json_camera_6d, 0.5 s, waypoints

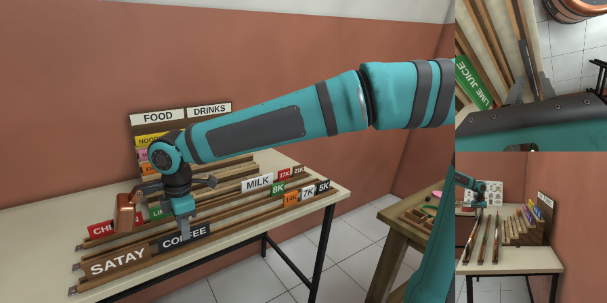R -115 205 580, 3 91 40, 45 35 -82, 32. Base. Camera 463, -2 -92 -40
{"arm": {"position": [-0.115, 0.205, 0.580], "rotation": [0.893, -0.203, 0.402, 0.449, 0.349, -0.822], "gripper": 0.032}, "base": [0.000, 0.000, 0.000]}

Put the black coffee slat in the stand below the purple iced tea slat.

{"arm": {"position": [-0.114, 0.217, 0.585], "rotation": [0.893, -0.194, 0.406, 0.449, 0.349, -0.822], "gripper": 0.000}, "base": [0.000, 0.000, 0.000]}
